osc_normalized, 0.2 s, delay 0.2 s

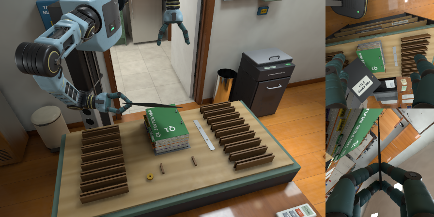R 266 -343 205, 99 13 -5, -5 68 73, 0, tips 19 -5 130, 19 7 131, -19 7 130, -19 -5 130. L 418 -71 372, 5 -22 -97, 97 23 0, 112, tips 19 66 131, 19 -66 131, -19 -66 131, -19 66 131. Base. Camera 533 -1002 768, -14 75 -65, 99 17 -2

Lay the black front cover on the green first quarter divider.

[0.088, 0.102, -0.030, 0.159, -0.026, -0.154, 1.00, 0.000, 0.000, 0.000, 0.000, 0.000, 0.000, 0.000, 0.000, 0.000, 0.000, 0.000, 0.000, 0.000, 0.000, 0.000, 0.000, 0.000, 0.000, -1.00, 0.000, 0.000, 0.000, 0.000, 0.000, 0.000, 0.000, 0.000, 0.000, 0.000, 0.000, 0.000, 0.000, 0.000, 0.000]
